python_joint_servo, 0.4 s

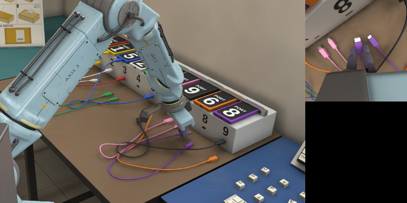R joints 51 42 12 102 -50 28 56, 468 -417 32, 12 -32 -94, -93 -36 0, 14. Torso joints 458. Base. Camera -579 -297 679, 88 -3 -47, 0 -100 6
arm.servo_j([0.887, 0.733, 0.203, 1.773, -0.874, 0.493, 0.979])
arm.gripper.move(0.014)
torso.move(0.458)
base.move(0.000, 0.000, 0.000)

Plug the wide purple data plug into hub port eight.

arm.servo_j([1.052, 0.758, 0.362, 1.731, -0.876, 0.494, 0.650])
arm.gripper.move(0.000)
